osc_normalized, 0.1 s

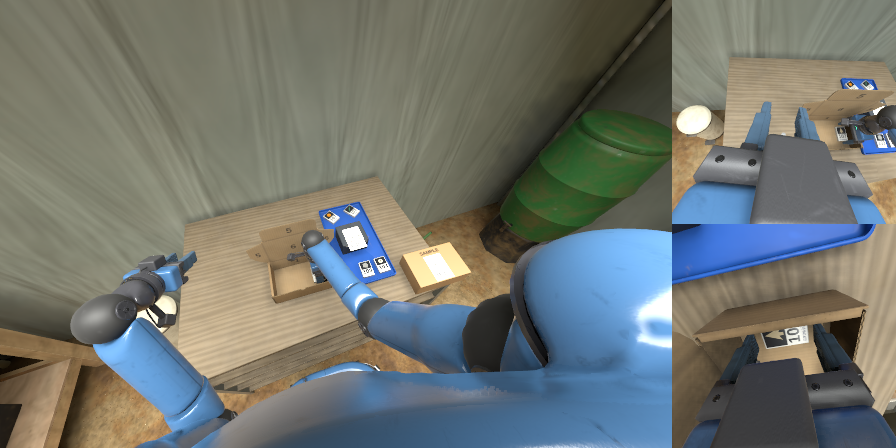R 527 -71 838, 0 0 -100, -100 0 0, 79. L 491 272 1182, 80 -14 -58, -17 -98 0, 36. Base. Head -17 52. Camera 103 -22 1690, 59 -18 -79, -29 -96 0

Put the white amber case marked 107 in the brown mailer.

[0.000, 0.000, 0.113, 0.000, 0.000, 0.000, -0.69, 0.000, 0.000, 0.000, 0.000, 0.000, 0.000, 0.23, 0.000, 0.000, 0.000, 0.000, 0.000]
